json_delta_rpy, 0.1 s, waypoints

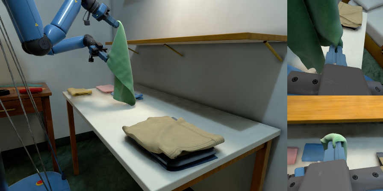R 550 -96 475, 84 1 -55, 9 -99 13, 4. L 503 -60 288, 21 -85 -48, -98 -20 -6, 4. Base. Camera 102 -1091 350, 52 82 -25, 85 -53 0

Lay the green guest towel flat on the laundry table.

{"right": {"position": {"x": -0.6, "y": 0.6, "z": -0.3}, "rotation": {"roll": 2.9, "pitch": 0.0, "yaw": -2.0}, "grip": 0.03}, "left": {"position": {"x": -0.8, "y": 9.8, "z": 2.8}, "rotation": {"roll": 0.8, "pitch": -0.5, "yaw": 1.0}, "grip": 0.00}, "base": {"forward": 0.4, "left": -0.8, "turn_left": 0.0}}
